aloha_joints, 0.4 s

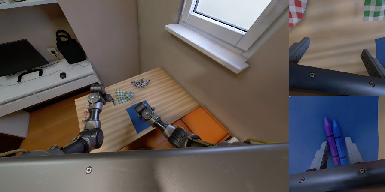R joints 19 -6 -47 67 6 -88 102, 451 -24 23, 8 -16 -98, -89 -46 0, 36. L joints 21 1 5 81 -5 -101 -1, 542 291 114, 0 0 -100, 0 -100 0, 110. Torso joints 928. Base. Head -3 55. Camera 122 -3 833, 57 -3 -82, -5 -100 0
[0.364, 0.017, 0.090, 1.407, -0.082, -1.771, -0.010, 1.00, 0.324, -0.103, -0.814, 1.178, 0.112, -1.532, 1.783, 0.33, 0.928, 0.000, 0.000, 0.000, -0.047, 0.967]

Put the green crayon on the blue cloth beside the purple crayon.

[0.364, 0.017, 0.089, 1.407, -0.081, -1.772, -0.009, 1.00, 0.301, -0.057, -0.800, 1.320, 0.114, -1.626, 1.762, 0.33, 0.928, 0.000, 0.000, -0.001, -0.047, 0.967]
